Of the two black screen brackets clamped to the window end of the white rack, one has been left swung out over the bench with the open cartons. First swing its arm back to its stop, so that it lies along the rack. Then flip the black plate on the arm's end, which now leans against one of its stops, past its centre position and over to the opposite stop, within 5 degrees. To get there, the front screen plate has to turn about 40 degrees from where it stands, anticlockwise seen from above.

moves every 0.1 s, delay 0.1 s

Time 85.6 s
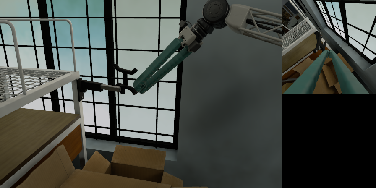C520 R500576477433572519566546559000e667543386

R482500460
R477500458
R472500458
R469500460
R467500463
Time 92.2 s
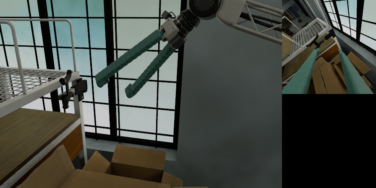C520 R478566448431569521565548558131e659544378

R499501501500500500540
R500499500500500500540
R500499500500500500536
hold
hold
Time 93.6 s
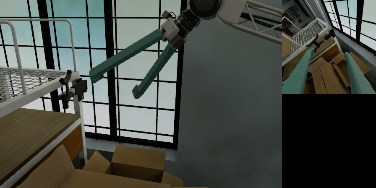C520 R478566448431569521565548558190e659544378

done
